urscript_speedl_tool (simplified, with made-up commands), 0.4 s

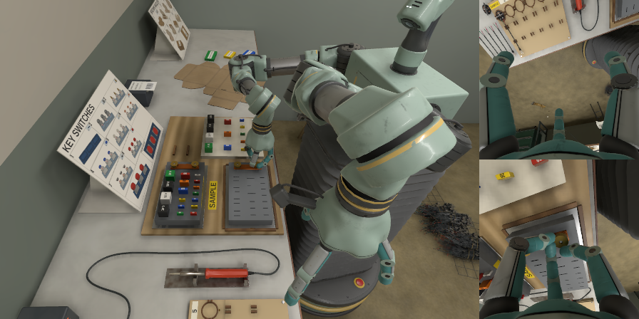R 85 691 691, -1 100 -1, 70 0 -72, 15, tips 0 -15 146, -8 14 137, -9 -11 138. L 147 401 202, 0 100 0, -21 0 98, 142, tips 0 82 147, 71 -41 147, -71 -41 147. Base. Camera 754, 3 70 72, 100 -4 0

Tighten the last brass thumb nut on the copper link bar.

right: speedl(in_tool([-0.001, 0.001, 0.000, 0.00, 0.00, 0.00]), a=5)
right: rq_move(191)
right: set_thumb([0.000, -0.080, 0.031])
right: set_index([0.076, 0.049, 0.038])
right: set_middle([-0.091, 0.047, 0.039])
left: speedl(in_tool([0.000, -0.002, 0.001, 0.00, 0.00, 0.00]), a=5)
left: rq_move(0)
left: set_thumb([0.000, 0.000, 0.000])
left: set_index([0.000, 0.000, 0.000])
left: set_middle([0.000, 0.000, 0.000])
set_base([0.000, 0.000, 0.000])
